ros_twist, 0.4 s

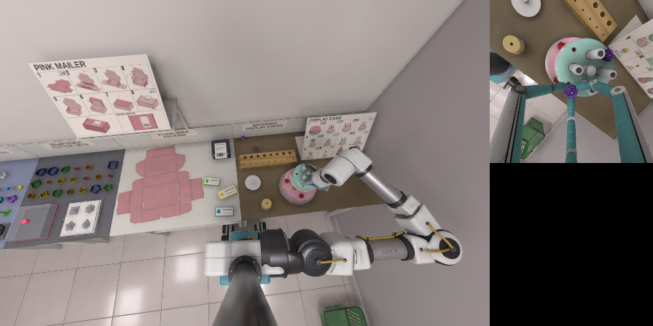R 323 -343 260, 20 -5 -98, 29 -95 11, 20, tips 0 -17 198, 13 8 199, -15 8 199. Base. Camera 45 -13 1112, 42 -1 -91, -3 -100 -1

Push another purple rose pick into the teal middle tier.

twist: {linear: {x: 0.008, y: 0.001, z: -0.019}, angular: {x: -0.09, y: 0.23, z: 0.00}}
gripper: {position: 0.004}
thumb: {thumb_x: 0.000, thumb_y: 0.011, thumb_z: -0.005}
index: {index_x: -0.013, index_y: -0.008, index_z: -0.008}
middle: {middle_x: 0.013, middle_y: -0.008, middle_z: -0.009}
cmd_vel: {linear: {x: 0.000, y: 0.000}, angular: {z: 0.000}}
